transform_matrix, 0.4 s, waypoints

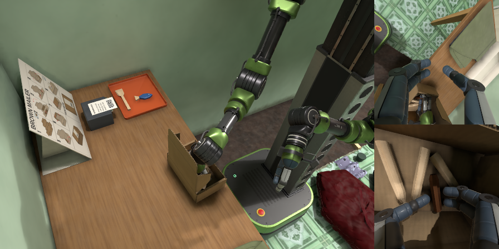R 575 43 12, -6 15 -99, -33 93 16, 23, tips 0 -20 129, 12 20 131, -12 19 131. L 386 257 176, 32 27 -91, 69 58 42, 23, tips 0 21 146, 12 -20 147, -12 -20 147. Base. Camera 915 513 1019, -34 -56 -76, -88 46 5
right matrix: -0.942 -0.331 -0.057 0.575 -0.336 0.930 0.152 0.043 0.003 0.163 -0.987 0.012; gripper: 0.023; thumb: 0.000 -0.020 0.129; index: 0.012 0.020 0.131; middle: -0.012 0.019 0.131
left matrix: -0.643 0.694 0.325 0.386 0.766 0.584 0.270 0.257 -0.002 0.422 -0.907 0.176; gripper: 0.023; thumb: 0.000 0.021 0.146; index: 0.012 -0.020 0.147; middle: -0.012 -0.020 0.147
base: 0.000 0.000 0.000

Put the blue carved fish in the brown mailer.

right matrix: -0.942 -0.331 -0.057 0.572 -0.336 0.930 0.152 0.043 0.003 0.163 -0.987 0.055; thumb: 0.000 -0.021 0.129; index: 0.012 0.021 0.131; middle: -0.012 0.019 0.130
left matrix: -0.643 0.694 0.325 0.386 0.766 0.583 0.271 0.257 -0.001 0.423 -0.906 0.176; thumb: 0.000 0.020 0.146
